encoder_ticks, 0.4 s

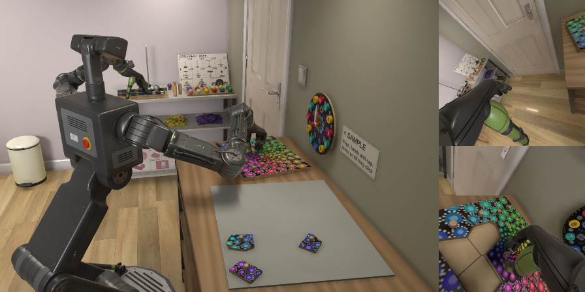R joints 55 45 -43 94 41 -84 41, 585 -299 52, -1 0 -100, 98 -18 -1, 25, tips 15 26 124, 23 66 125, 6 67 126, -10 40 66, -21 39 59. L joints 88 67 -52 125 79 -99 53, 413 270 234, 0 0 -100, -100 0 0, 96, tips 15 12 123, 21 -106 124, 4 -106 125, -13 -107 122, -28 -104 102. Torso joints 366. Base. Camera -719 -1185 748, 70 59 -40, 64 -77 0
2676,2563,1562,3114,2518,1098,2515,25,15,26,124,23,66,125,6,67,126,-10,40,66,-21,39,59,3052,2807,1451,3475,2946,920,2651,96,15,12,123,21,-106,124,4,-106,125,-13,-107,122,-28,-104,102,366,0,0,2048

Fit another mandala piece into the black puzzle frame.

2631,2686,1627,3206,2587,1080,2518,25,15,26,124,23,66,126,6,68,126,-10,40,66,-21,39,59,3052,2807,1451,3476,2946,920,2652,96,15,12,123,21,-106,124,4,-106,125,-13,-107,122,-28,-104,102,366,0,0,2048
